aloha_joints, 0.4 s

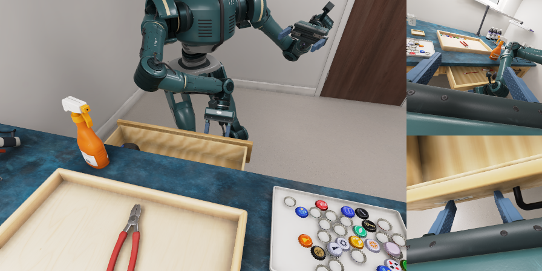R joints 75 30 -113 115 -140 97 141, 408 -177 47, 42 -42 -81, -71 -71 0, 68. L joints 29 41 -11 120 -75 56 -27, 444 109 385, 30 -95 -7, -94 -31 11, 110. Torso joints 315. Camera 973 -559 643, -66 38 -64, 50 87 0
[0.506, 0.719, -0.184, 2.090, -1.301, 0.971, -0.466, 1.00, 1.305, 0.524, -1.971, 2.008, -2.446, 1.694, 2.454, 0.62, 0.315]

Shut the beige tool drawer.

[0.509, 0.719, -0.185, 2.090, -1.302, 0.971, -0.464, 1.00, 1.360, 0.603, -2.044, 1.894, -2.546, 1.599, 2.357, 0.62, 0.314]
